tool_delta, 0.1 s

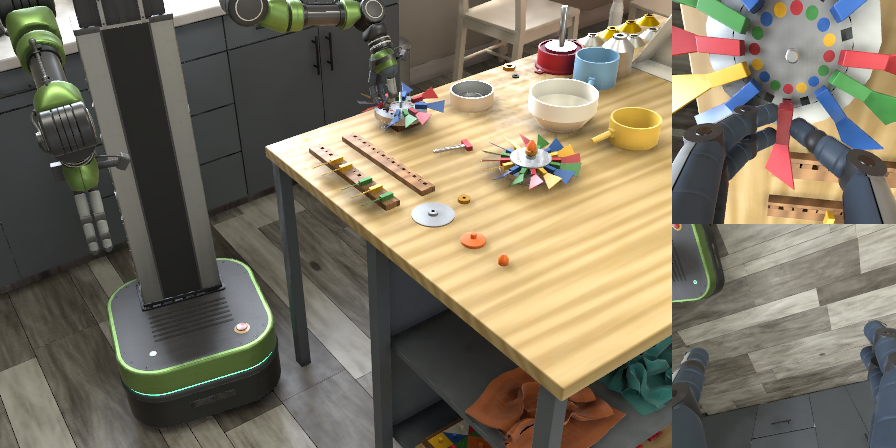R -480 764 1157, 0 100 0, 35 0 -94, 126, tips 0 -75 146, 12 74 147, -12 74 147. L 77 925 1932, -2 100 3, 53 4 -85, 7, tips 0 13 145, 12 -12 147, -12 -12 147. Base. Camera 1810, -3 56 82, 100 6 0

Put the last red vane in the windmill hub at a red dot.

R500500500 L500500504500500500493t500490496i500508497m500508497 B500500500
